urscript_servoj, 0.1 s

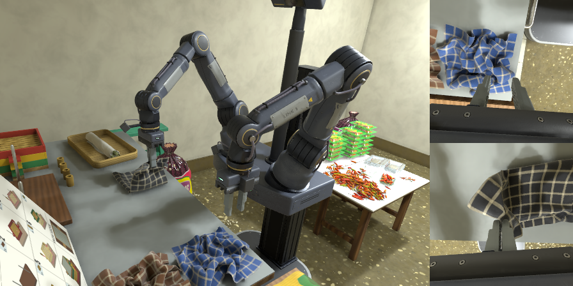R joints -13 33 -3 95 -14 55 18, 483 -129 888, 0 12 -99, 1 -99 -12, 2. L joints 14 18 15 105 -29 61 -74, 428 261 913, 0 0 -100, -100 0 0, 34. Torso joints 446. Base. Camera 904 759 1390, -57 -72 -39, -80 59 7
servoj([-0.2329, 0.5754, -0.0562, 1.6616, -0.2407, 0.9614, 0.3196]) # right
rq_move(250) # right
servoj([0.2411, 0.3224, 0.2682, 1.8308, -0.5012, 1.0596, -1.2941]) # left
rq_move(177) # left
set_torso([0.446])
set_base([0.000, 0.000, 0.0000])

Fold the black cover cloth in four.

servoj([-0.1269, 0.5376, -0.0387, 1.6579, -0.1928, 0.9722, 0.1953]) # right
rq_move(255) # right
